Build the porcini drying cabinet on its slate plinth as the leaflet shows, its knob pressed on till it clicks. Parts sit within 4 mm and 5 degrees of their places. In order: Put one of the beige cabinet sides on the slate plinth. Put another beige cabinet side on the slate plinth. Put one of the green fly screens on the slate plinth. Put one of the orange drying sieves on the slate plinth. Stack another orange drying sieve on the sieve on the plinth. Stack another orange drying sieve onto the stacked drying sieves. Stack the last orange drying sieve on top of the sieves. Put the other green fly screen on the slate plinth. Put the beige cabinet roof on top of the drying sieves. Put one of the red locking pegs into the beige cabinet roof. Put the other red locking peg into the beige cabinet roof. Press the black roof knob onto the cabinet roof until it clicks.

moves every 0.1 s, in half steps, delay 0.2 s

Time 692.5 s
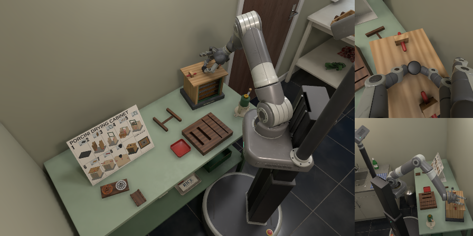C551 R544781583437578506499491600026t500474674i530606672m500524677r470596676e576660508

hold
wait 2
R502500501
R502496501
R500494500
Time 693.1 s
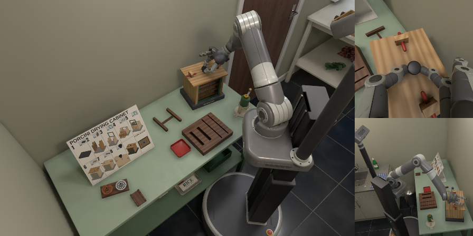C551 R544781583438578506499491600026t500474674i530606672m500524677r470596676e576660508

R500492500
R501492498
hold
R500496500
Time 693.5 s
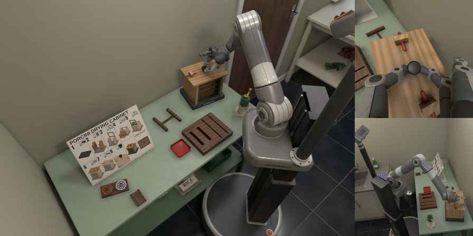C551 R544780583438578506499491600026t500474674i530606672m500524677r470596676e576659507

hold
hold
R501500498
Rt500527489i500502499m500459479
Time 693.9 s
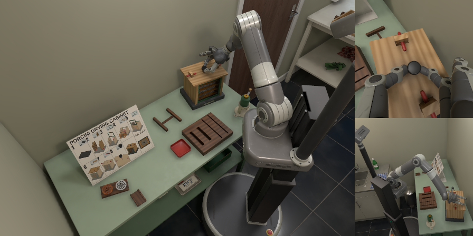C551 R544780583438578506499491600026t500474674i530606672m500524677r470596676e576659507

R501500498t500509497i500501500m500485495
Rt500499500m500501500
Rt500498500m500502500
Rt500497500i500499500m500503500
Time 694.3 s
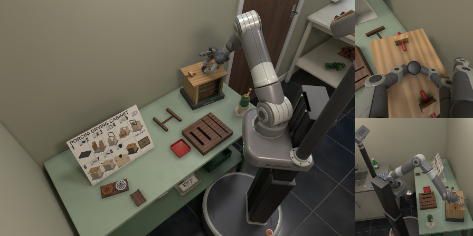C551 R544781583438578506499491600028t500473675i530607671m500524678r470596676e576659507

Rt500497500m500503500
Rt500493500i500508495m500507500r500514493
Rt500495501i500512492m500506500r500517491
Rt500496501i500520486r500517490
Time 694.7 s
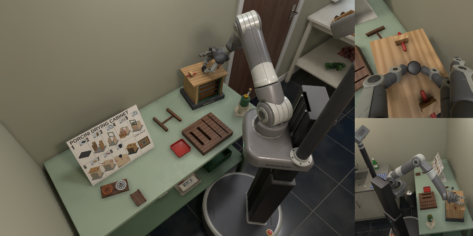C551 R544781583438578506499491600035t500470675i530601675m500528678r470596676e576659507

Ri500513490r500515490
R503496499t500495500i500508494m500504500r500513490
R513478498t500495500i500505496m500505500r500510492
R525456495t500495500i500505496
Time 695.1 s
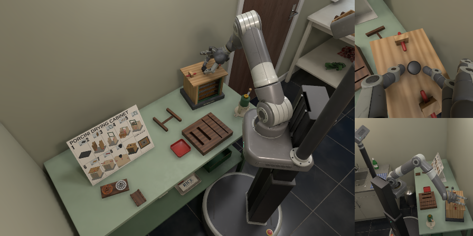C551 R544781583438578506498491600045t500465676i530616665m500533678r470617664e576659507

R535440485i500505496
R536434472t500496500i500505495m500503500r500501499
R529438454r500501499
R525444441i500504496
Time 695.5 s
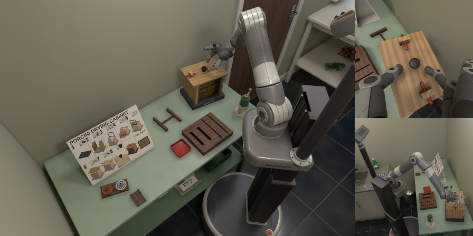C551 R550770581438578507499491600054t500461676i530621661m500538678r470624658e578654503

R523446435
R521448436
R517458448
R514470462
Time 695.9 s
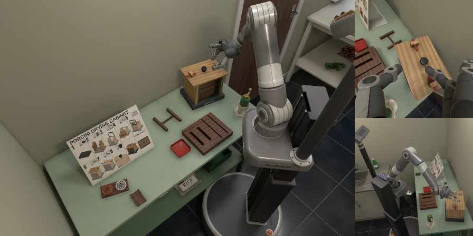C551 R557756567438578507499490600059t500458676i530621661m500540678r470625657e584639488

R506486480
R500496496i500505496
hold
hold
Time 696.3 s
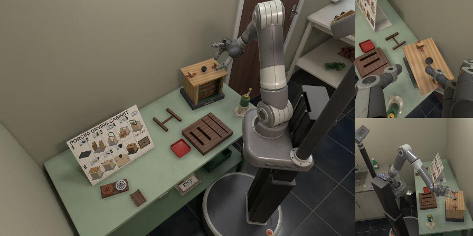C551 R559752561438578507499491600059t500458676i530621661m500540678r470625657e586635482

R493508501501496494500t500495500i500501499m500505500
R486516501506494485500t500487500m500513500
R478526504510492478500t500482500m500518500
R473532504511490472500m500514500
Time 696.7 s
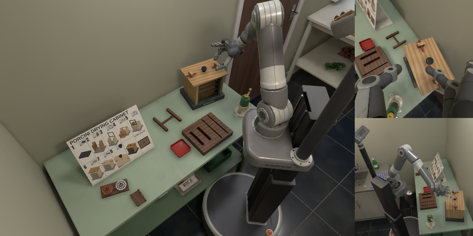C551 R557754562442581506496489599067t500454676i530625657m500544678r470625657e584635482

R470534504512488470500t500491500
R468536505513486471500
R462538507511484476500
R459536508505482482500
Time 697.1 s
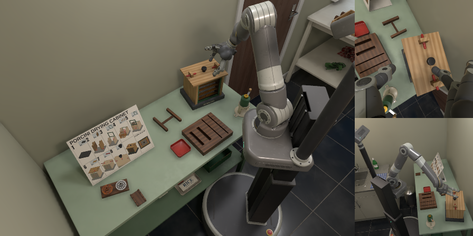C551 R551762563459591509483483597094t500441676i530625657m500557678r470625657e576636480

R467534507498482487500
R477530506490484493500
R484526505489488494500
R486524504488488496500
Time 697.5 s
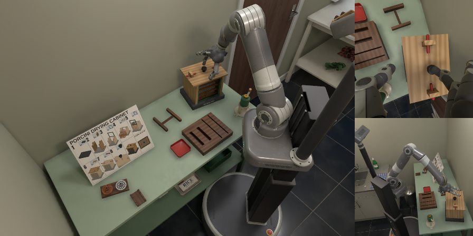C551 R544769564468595505470485594094t500440676i530625657m500558678r470625657e569640483

R485524503488488496500
R486524506488488496500
R486524504490488497500
R489520503493490496500
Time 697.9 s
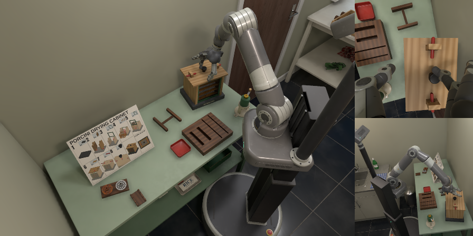C551 R541775565472596492460496591094t500440676i530625657m500558678r470625657e564650492

R495510502
hold
R500500500500500500500
hold
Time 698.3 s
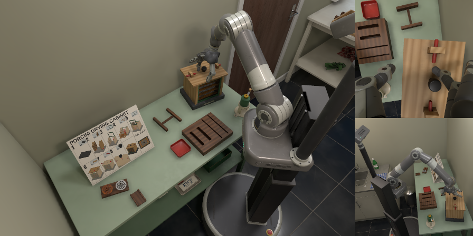C551 R539778565474596487456500590094t500440676i530625657m500558678r470625657e562653495

R500500500
R500500500
R500510500
R498520499
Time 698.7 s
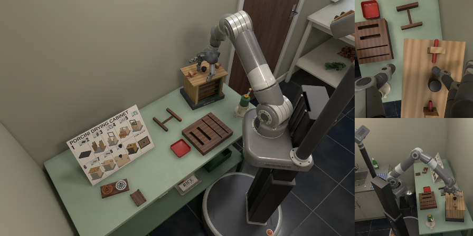C551 R539778565474596487455500590094t500440676i530625657m500558678r470625657e562653495

R496520498
R495514497499502502500
R491508495
R491502495
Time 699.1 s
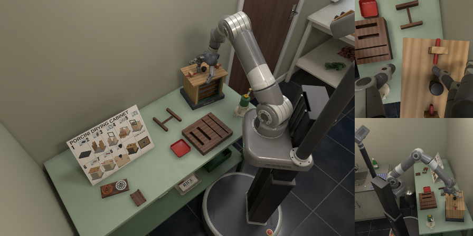C551 R538782565474596487456500590094t500440676i530625657m500558678r470625657e561655496

hold
R498500499
R500500500
hold
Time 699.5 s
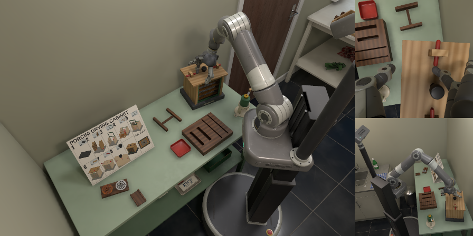C551 R537782564473595487456500590094t500440676i530625657m500558678r470625657e561655496

R500498500
R502488501
R506472501
R504454500
R503440495
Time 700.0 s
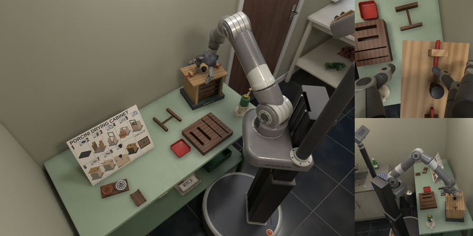C551 R537781565473596487456500590094t500440676i530625657m500558678r470625657e561655496

R507434479
R512434461e514454449
R517434448
R518436441
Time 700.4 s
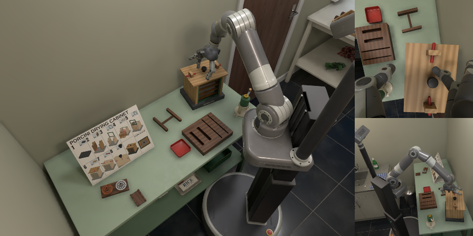C551 R538769563473596487456500590094t500440676i530625657m500558678r470625657e564648490

R518440441
R519444444
R514454453
R509466466
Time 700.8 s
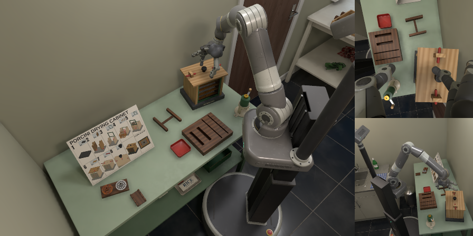C551 R542755551473595488457499590094t500440676i530625657m500558678r470625657e570636476

R504484484
R502496496
hold
hold
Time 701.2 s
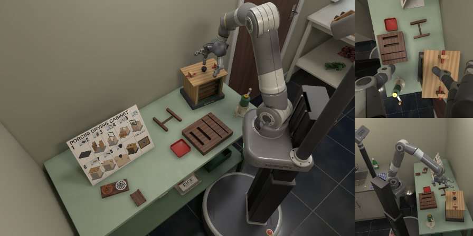C551 R545747543473596488456499590094t500440676i530625657m500558678r470625657e576631468

hold
hold
hold
hold
